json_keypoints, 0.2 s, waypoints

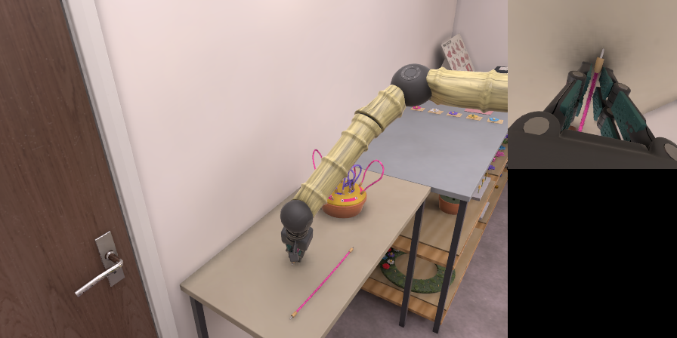R 798 69 32, 24 -37 -90, 97 18 19, 15. Base. Camera 282 865 847, 56 -68 -48, -79 -61 -8
{"arm": {"points": [768.5, 112.8, 139.3, 780.9, 65.4, 28.3, 814.3, 71.6, 34.8]}, "base": [0.0, 0.0, 0.000]}

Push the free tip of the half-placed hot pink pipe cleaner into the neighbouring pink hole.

{"arm": {"points": [767.8, 118.1, 139.0, 779.7, 70.7, 28.1, 813.2, 76.6, 34.5]}}
